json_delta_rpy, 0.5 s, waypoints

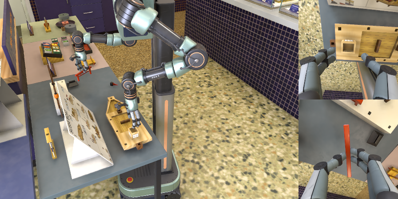R 371 -281 176, 3 -3 -100, 70 -71 4, 5, tips 0 -12 145, 12 11 146, -12 11 146. L 101 277 165, 0 2 -100, 28 -96 -2, 64, tips 0 41 145, 12 -40 146, -12 -40 146. Base. Camera 160 1269 1024, -12 -80 -59, -99 16 -2

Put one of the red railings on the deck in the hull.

{"right": {"position": {"x": 0.9, "y": 0.0, "z": -0.2}, "rotation": {"roll": 0.0, "pitch": 0.0, "yaw": 0.1}, "grip": 0.00, "thumb": {"thumb_x": 0.0, "thumb_y": 22.2, "thumb_z": -12.1}, "index": {"index_x": 0.0, "index_y": -18.1, "index_z": -8.1}, "middle": {"middle_x": 0.0, "middle_y": -16.9, "middle_z": -7.7}}, "left": {"position": {"x": 0.8, "y": 0.1, "z": -0.1}, "thumb": {"thumb_x": 0.0, "thumb_y": 0.6, "thumb_z": 0.0}, "index": {"index_x": 0.0, "index_y": -0.4, "index_z": 0.0}, "middle": {"middle_x": 0.0, "middle_y": -0.4, "middle_z": 0.0}}, "base": {"forward": -18.0, "left": -5.8, "turn_left": 4.5}}
